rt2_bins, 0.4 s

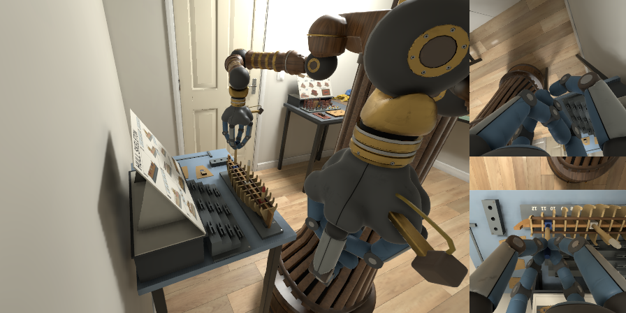R 443 -269 208, -1 -1 -100, 70 71 -1, 7, tips 0 -13 179, 13 0 179, 0 13 179, -14 0 179. L 582 412 356, -1 0 -100, 94 35 -1, 5, tips 0 17 167, -25 0 113, -1 -7 177, 15 0 151. Base. Camera 812 545 645, -36 -80 -49, -92 39 4

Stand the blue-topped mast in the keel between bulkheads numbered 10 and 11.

0 127 129 125 129 128 128 255 128 128 128 128 128 128 128 128 128 128 128 128 128 128 128 128 128 128 251 128 127 127 128 128 128 128 128 128 128 128 128 128 128 128
